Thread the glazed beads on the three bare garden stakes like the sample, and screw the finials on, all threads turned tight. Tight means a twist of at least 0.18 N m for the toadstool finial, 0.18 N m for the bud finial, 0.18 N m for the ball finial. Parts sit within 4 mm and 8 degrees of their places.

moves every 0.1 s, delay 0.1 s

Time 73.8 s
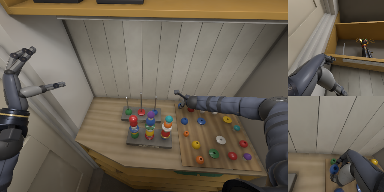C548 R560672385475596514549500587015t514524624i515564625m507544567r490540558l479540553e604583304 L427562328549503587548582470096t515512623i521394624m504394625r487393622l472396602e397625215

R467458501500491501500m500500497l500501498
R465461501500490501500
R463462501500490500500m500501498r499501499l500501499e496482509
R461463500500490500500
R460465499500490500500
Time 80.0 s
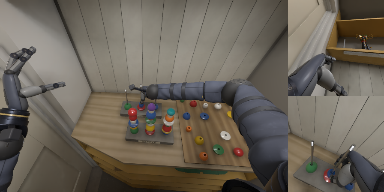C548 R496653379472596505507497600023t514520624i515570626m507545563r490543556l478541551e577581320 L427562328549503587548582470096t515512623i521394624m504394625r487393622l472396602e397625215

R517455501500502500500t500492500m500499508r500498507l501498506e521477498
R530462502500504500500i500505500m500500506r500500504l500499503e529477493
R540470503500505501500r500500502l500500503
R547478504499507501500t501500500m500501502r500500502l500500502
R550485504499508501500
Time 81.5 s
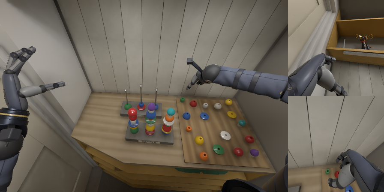C548 R569629385472593522559499581039t515510624i515584625m507543574r490541566l479539560e618564295 L427562328549503587548582470096t515512623i521394624m504394625r487393622l472396602e397625215

R551510503502516502500
R551512503502516502500e507498490
R550513504502516502500e504498494
R549515504502515501500
R549517503502515501500
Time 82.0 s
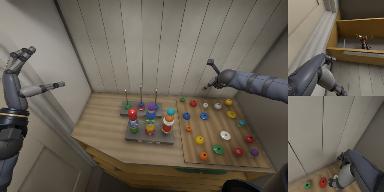C548 R598636388476591533581499559039t515510624i515584625m507543574r490541566l479539560e622564289 L427562328549503587548582470096t515512623i521394624m504394625r487393622l472396602e397625215

R549518503502515501500
R548519503501515501500
R547521503501514501500
R546523504502512500500
R544526503502511500500
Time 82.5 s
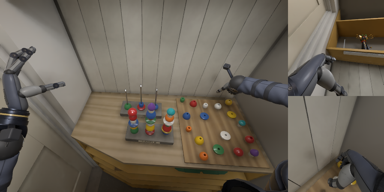C548 R625647390485590541594500535039t515510624i515584625m507543574r490541566l479539560e622568289 L427562328549503587548582470096t515512623i521394624m504394625r487393622l472396602e397625215

R542528502502511500500e487513515
R537530502501509500500e483516517
R530530503501507500500
R521529501501505500500
R513524500501503500500
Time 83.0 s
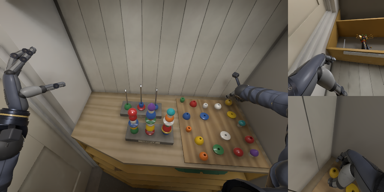C548 R646663391491588546598500519039t515510624i515584625m507543574r490541566l479539560e614577296 L427562328549503587548582470096t515512623i521394624m504394625r487393622l472396602e397625215

R507517499
R502510499
R500505500
hold
hold
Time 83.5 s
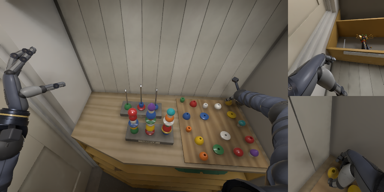C548 R649670391492588547599500517039t515510624i515584625m507543574r490541566l479539560e608585300 L427562328549503587548582470096t515512623i521394624m504394625r487393622l472396602e397625215

hold
R499504500t499505500i500495500
R499510499
R499514500t500505500i500495500
R499514500t500504500i500495500
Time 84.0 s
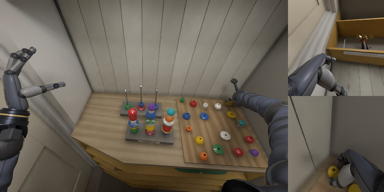C548 R648673391492588546599500517033t515514624i515580625m507543574r490541566l479539560e606587300 L427562328549503587548582470096t515512623i521394624m504394625r487393622l472396602e397625215

R499511500t500503500i500495500
R500507499t500503500i500495500
R500503500t500504500i500495500
R500501500i500495500
R500501500t501500500i500499500
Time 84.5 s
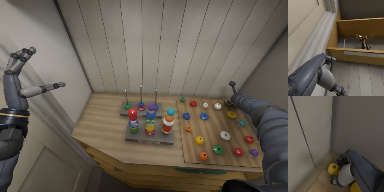C548 R648677391492588547599500517025t515518624i515573625m507543574r490541566l479539560e600593302 L427562328549503587548582470096t515512623i521394624m504394625r487393622l472396602e397625215

Rt501506499i501494499m500500499r500500499l500501499
Rt501513498i502488497m500500497r500500497l501500497
R500499500t501517497i502484496l501500497
R497493501m500500497r500500497l501501497
R492486501t501517497i502483497m500500497r500500497l501500497
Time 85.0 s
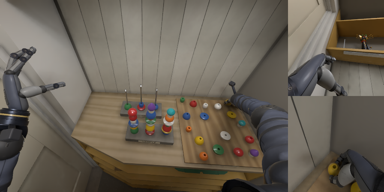C548 R648677391492588546599500517023t515519624i515571625m507543571r490541563l479539557e600593302 L427562328549503587548582470096t515512623i521394624m504394625r487393622l472396602e397625215

R481479502m500500497l500500498
R470473502m500500497r500500497l500500498
R461471503500499500500i502483496m500500497l500500498e518472495
R455472504m500500497r500501497l500501498
R452474504499498500500
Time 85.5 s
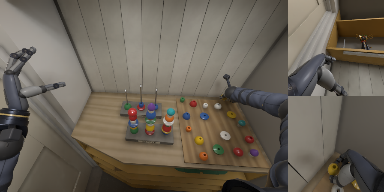C548 R633664393492588547598500517023t515520624i516571626m507544566r490540559l479539553e611580299 L427562328549503587548582470096t515512623i521394624m504394625r487393622l472396602e397625215

R451476504m500500497r500501498l500501498
R451477503500498501500
R450478503500497501500e497492506
R450479502500497500500m500502499r499501499l500501499e494492509
R449480502500497500500e491495511
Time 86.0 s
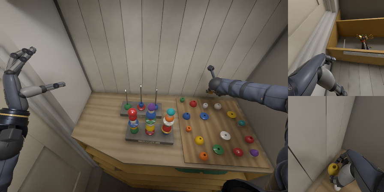C548 R606651394490588546598500521023t515520624i516571626m507544563r490542557l478541551e612573300 L427562328549503587548582470096t515512623i521394624m504394625r487393622l472396602e397625215

R449481502500497500500e489497512
R449481501500497500500e487498513
R449482501500497500500e485498514
R449483500500497501500e483498515
R449483500500497501500e481500515
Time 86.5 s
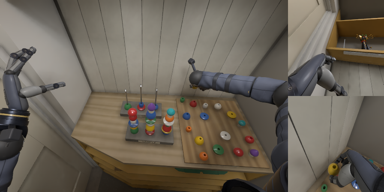C548 R574640395487588545596500527024t515520624i516571626m507545562r490542556l478542551e604571308 L427562328549503587548582470096t515512623i521394624m504394625r487393622l472396602e397625215

R449484499500497500500e479498516
R448485499500497500500
R448485499500497500500
R447485498500497500500t503517496r500501500
R448487496499497500500e469497516
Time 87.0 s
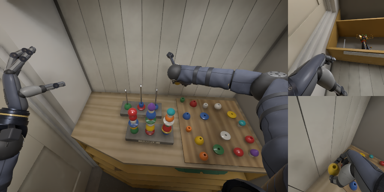C548 R548632395485588545595500532024t515520624i516571626m507545562r490542556l478542551e594571315 L427562328549503587548582470096t515512623i521394624m504394625r487393622l472396602e397625215

R448487496500497500500e467497515
R448488496500497500500e466499513
R447490495500497500500e464498512
R447490494500497500500e463498510
R448492492500497500500e461500508
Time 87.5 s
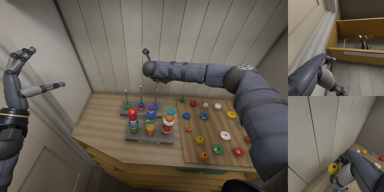C548 R519625392483588544593500537023t516520624i516571626m507545562r490543556l478542551e575570323 L427562328549503587548582470096t515512623i521394624m504394625r487393622l472396602e397625215

R447493491e458500506
R447495489500498501500e457501504
R448497488e457502501
R452501487500498500500e457503499
R457504485e463504496
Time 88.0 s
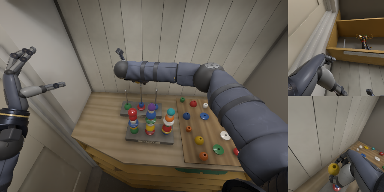C548 R490623387481588543591500541023t516520624i516571626m507545562r490543556l478542551e551570326 L427562328549503587548582470096t515512623i521394624m504394625r487393622l472396602e397625215

R466505485e470506495
R475506487e478505495
R484506491
R491504494
R497502497
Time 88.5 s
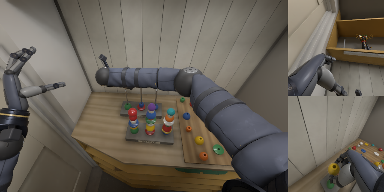C548 R475626380481588543591500541023t516520624i516571626m507545562r490543556l478542551e536573324 L427562328549503587548582470096t515512623i521394624m504394625r487393622l472396602e397625215

hold
hold
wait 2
L500499500
R500500500e500497500 L500495500e500496500
Re499495499 L500491499e500491500
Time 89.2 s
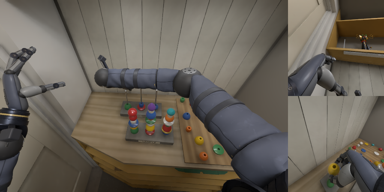C548 R474627380480588543591500541023t516520624i516571626m507545562r490543556l478542551e535573324 L427562328549503587548582470096t515512623i521394624m504394625r487393622l472396602e397625215

Re498494498 L501487499e500487499
Re498493497 L501485499e500484499
Re498491497 L500483500e501483500
Re498491497 L500483500e501483500
Re497492497 L500483500e501483500
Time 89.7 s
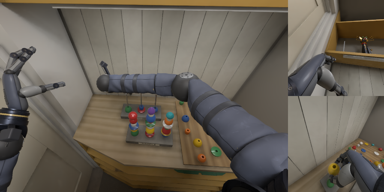C548 R474635380481588543591500541023t516520624i516571626m507545562r490543556l478542551e534578323 L427562328549503587548582470096t515512623i521394624m504394625r487393622l472396602e397626215

Rt501517497e498493497 L500485500e500485499
Re498494498 L500488500e500488500
R500499500 L500492499e500492500
Le500497500
hold
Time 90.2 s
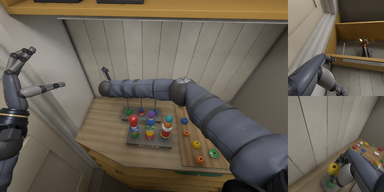C548 R474641380480588543591500541024t515520624i516571626m507545562r490543556l478542551e532581321 L427562328549503587548582470096t515512623i521394624m504394625r487393622l472396602e397625215

hold
L501499500
hold
R501499499
R501501499
R501505499
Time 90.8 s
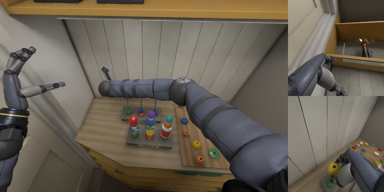C548 R474641380480588543591500541024t515520624i516571626m507545562r490543556l478542551e533580321 L427562328549503587548582470096t515512623i521394624m504394625r487393622l472396602e397625215

R500511499
R500516500
R500524500
R500531499
R500535499
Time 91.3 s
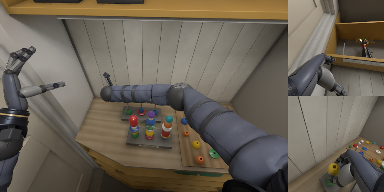C548 R474651380480588542591500541024t515520624i516571626m507545562r490543556l478542551e531585319 L427562328549503587548582470096t515512623i521394624m504394625r487393622l472396602e397625215

R500537500
R500536500
R500534499e486524481
R501529499
R501524499 L500500500
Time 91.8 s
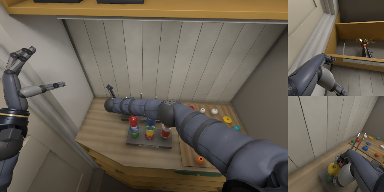C548 R474671379481589542591500541024t516520624i516571626m507545562r490543556l478542551e524596311 L427562328549503587548582470096t515512623i521394624m504394625r487393622l472396602e397625215

R501517499
R501511500
R501505500
hold
hold
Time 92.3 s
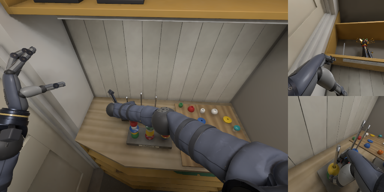C548 R474677380480588543591500542024t516519624i516571626m507545562r490543556l478542551e518600306 L427562328549503587548582470096t515512623i521394624m504394625r487393622l472396602e398625215

hold
R500500500t500510499i500491498
Rt500501500i500499500
R500493500t500499500i500501500
R500483500t500498500i501503500
R500470500t500497500i500503500
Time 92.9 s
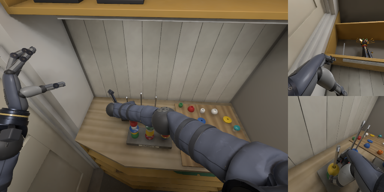C548 R474676380481588542591500541026t516518625i516572626m507545562r490543556l478542551e519600306 L427562328549503587548582470096t515512623i521394624m504394625r487393622l472396602e398625215

R501460500t500494500i500508500m500499502r500499502l500499501
R501452500t500489500i500513500m500498506r500498503l500499503e522480520
R501449501t500492500i500510500m500498507r500497505l501498506e519476519
R505451503m500499507r500499506
R513456506m499500506l500500502
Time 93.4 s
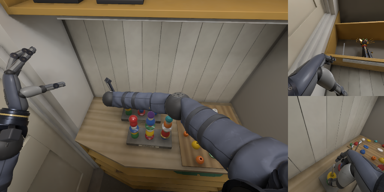C548 R475654380480588543591500541041t515508625i516585626m507543568r490541559l478540554e531591317 L427562328549503587548582470096t515512623i521394624m504394625r487393622l472396602e397625215

R527466511500499500500i499501500r500500504l500500502
R540475514499499500500r500500502e541485512
R548485515499499499500t499500500m500500501r500500502e545488508
R551493515499498499500r500500501l501500502e546492504
R552499513e547495500
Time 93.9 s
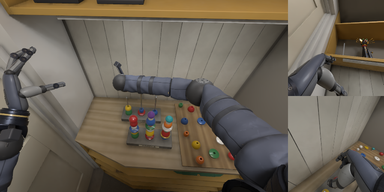C548 R494637386480589542590500543043t515507625i515587626m506543574r490541565l478539558e555582323 L427563328549503587548582470096t515512623i521394624m504394625r487393622l472396602e397625215

R551501511499498500500e546496497
R552505509498498499500e544497494
R553507507498498499500e542497491
R553509506499498499500e540497489
R553510505499498499500e539497487
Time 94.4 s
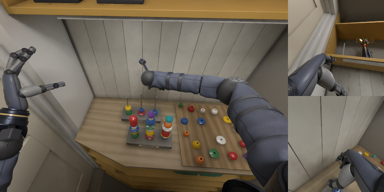C548 R520638391480590538589500546043t515507625i515587626m506543574r490540566l479539559e575580321 L427562328549503587548582470096t515512623i521394624m504394625r487393622l472396602e397625215

R552511503498497499500e538497485
R552511502498497499500e536496483
R551513500499498499500e533496482
R552514499499498499500e531497481
R552515497498497499500e529496481
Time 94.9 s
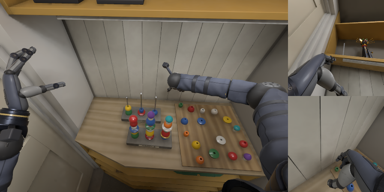C548 R550645392480591535586500550043t515507625i515587626m506543574r490540566l479539559e596578312 L427562328549503587548582470096t515512623i521394624m504394625r487393622l472396602e397625215

R551514496498497499500
R550516495498497499500
R550516494498497499500
R550516492499498499500
R550517491499498499500
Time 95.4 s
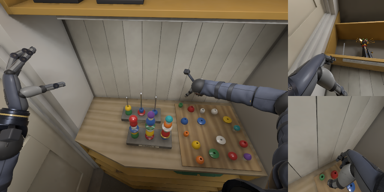C548 R578654390480593530583500555043t515507625i515587626m506543574r490540566l479539559e610577301 L427562328549503587548582470096t515512623i521394624m504394625r487393622l472396602e397625215

R549518489498497499500e515495485
R549519488498497499500e513494486
R548519487499498499500
R547520486499498498500
R546520485499498498500
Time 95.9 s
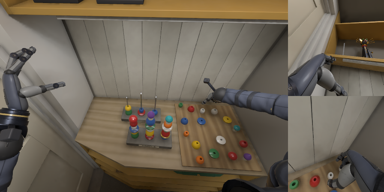C548 R605664383480594527580500559043t515507625i515587626m506543574r490540566l479539559e618575292 L427562328549503587548582470096t515512623i521394624m504394625r487393622l472396602e397625215

R546521483499498499500
R545523482499498499500
R543524482499498499500
R539525483499499499500
R533525484499499499500
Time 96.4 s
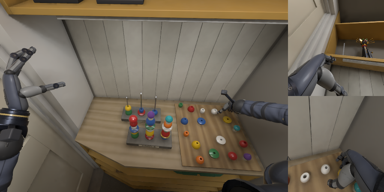C548 R631677374481595524578500563043t515507625i515587626m506543574r490540566l479539559e621578287 L427562328549503587548582470096t515512623i521394624m504394625r487393622l472396602e397625215

R525523486
R518520490
R509515495
R504510498
hold
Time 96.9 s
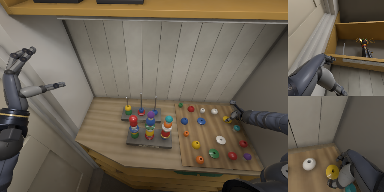C548 R643688367481595523577500564043t515507625i515587626m506543574r490540566l479539559e617586287 L427562328549503587548582470096t515512623i521394624m504394625r487393622l472396602e397625215

R500501500
R500500500
hold
R500501500t500503500i500499500
R499506500t500504500i500498500
R499510500
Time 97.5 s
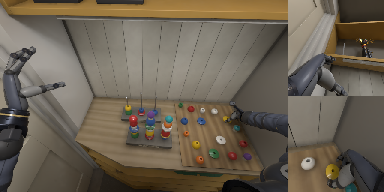C548 R644690367481596523577500563043t515507625i515587626m506543574r490540566l479539559e616587288 L427562328549503587548582470096t515512623i521394624m504394625r487393622l472396602e397625215

R500510500t500503500i500498500
R500508500t500503500i500497500
R500505500t500503500
Rt500503500i500497500
Rt500503500i500497500
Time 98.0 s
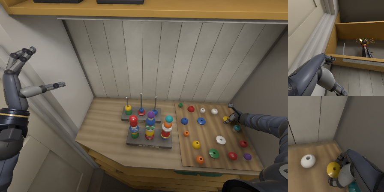C548 R643694367481596523577500564036t515512625i515583626m506543574r490540566l479539559e613592289 L427562328549503587548582470096t515512623i521394624m504394625r487393622l472396602e397625215

Rt500503500i500496500
Rt500504500i500495500
R500499500t501500500i500499500
R498493500500498500500t501506499i501494499m500500499r500500499
R494485500500497500500t501513498i501487498m500500497r500500497l500500497
R484477501500495500500t501518497i502483497
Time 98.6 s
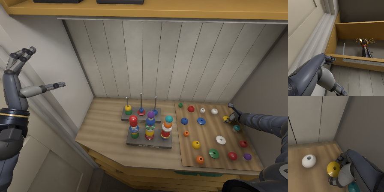C548 R643693367481596522576500565031t515515624i515579626m506543574r490540565l479539559e614591288 L427562328549503587548582470096t515512623i521394624m504394625r487393622l472396602e397625215

R472471502500493500500m500500497r500500497e518470492
R463468502500491500500t501519497i502482497m500500497r500500497l501501498
R457469503500490500500m500500497l501501498
R454471504500489501500m500500497r500500497l501501498
R453472504499489501500m500500497l500500498
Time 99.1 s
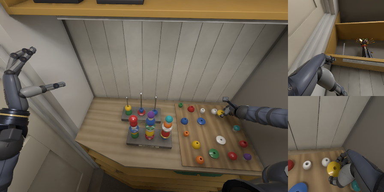C548 R624677369479596520565499576030t515516624i515578625m506543568r490540561l479540555e623577284 L427562328549503587548582470096t515512623i521394624m504394625r487393622l472396602e397625215

R453474503499489501500m500500497r500501497l500500498
R452475503500489501500
R452475504500489500500m501501497r500501498l500501498
R451476504500488500500
R451477504500488501500
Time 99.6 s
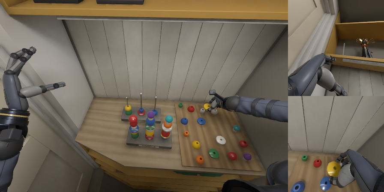C548 R598662371475596514548500588030t515516624i515578625m507544564r490541557l479541552e625570282 L427562328549503587548582470096t515512623i521394624m504394625r487393622l472396602e397625215

R451478505500489501500m500501499r499501499l500501499
R451478505500489500500e494496512
R450479504500489500500
R450479504500489500500
R450480504500490500500
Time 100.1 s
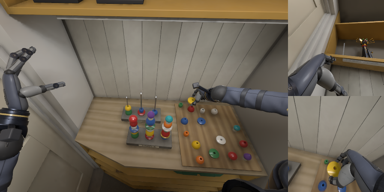C548 R570650373472596508528500596030t515516624i515578625m507545563r490542556l478542551e622569287 L427562328549503587548582470096t515512623i521394624m504394625r487393622l472396602e397625215

R449481504500491501500
R449483504500491501500
R449484505500491500500e480501524
R448486504500491500500e477501525
R450489504500493500500e476502524
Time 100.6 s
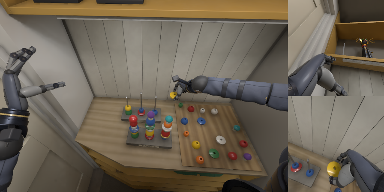C548 R542640375471596503510500599030t515516624i515578625m507545563r490542556l478542551e614570298 L427562328549503587548582470096t515512623i521394624m504394625r487393622l472396602e397625215

R454493504500494500500
R462498504500495500500
R471500503500497501500
R481502501
R489502501500499500500
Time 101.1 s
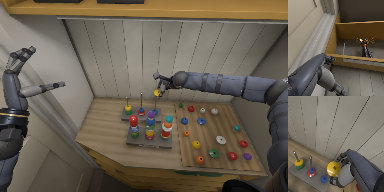C548 R521638377471596500501500600030t515516624i515578625m507545563r490542556l478542551e602572309 L427562328549503587548582470096t515512623i521394624m504394625r487393622l472396602e397625215

R496502500
hold
hold
hold
R500502500
R500507499
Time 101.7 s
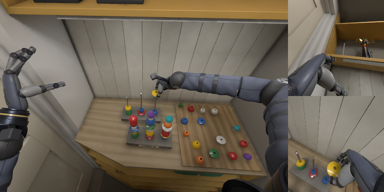C548 R519639377471596500500500600030t515516624i515578625m507545563r490542556l478542551e600573311 L427562328549503587548582470096t515512623i521394624m504394625r487393622l472396602e397625215

R500513499
R500519500
R500527500e494510501
R500535500e492514501
R500538500e490519500
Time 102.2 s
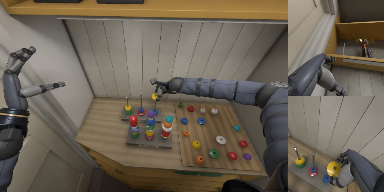C548 R519648377471596500500500600030t515516624i515578625m507545563r490542556l478542551e598577311 L427562328549503587548582470096t515512623i521394624m504394625r487393622l472396602e397625215

R500540500e490520499
R500539500e489519499
R500537500e488519499
R500532500e489517498
R500526500e490515498
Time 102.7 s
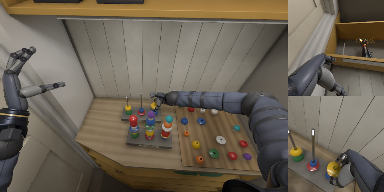C548 R519669377471596500500501600031t515516624i515578625m507545563r490542556l478542551e592587311 L427562328549503587548582470096t515512623i521394624m504394625r487393622l472396602e397625215

R500517500e493510499
R501511500
hold
R500501500
hold
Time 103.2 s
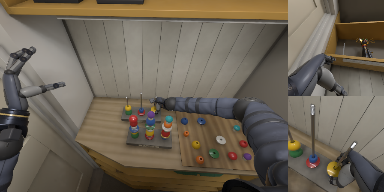C548 R519678377471596500500500600031t515516624i515578625m507545563r490542556l478542551e589592310 L427562328549503587548582470096t515512623i521394624m504394625r487393622l472396602e397625215

hold
R500502500t500510499i500491499
R501502500t500501500i500500501
R506499498500501500500t500499500i500502500
R513495496500503500500t500497500i500502500
R523492490500505500500t500496500i500503500
R532491483500506500500t500492500i500507500m500499503r500499502l500499501
R537492476500509500500m500499506r501497503l501498505
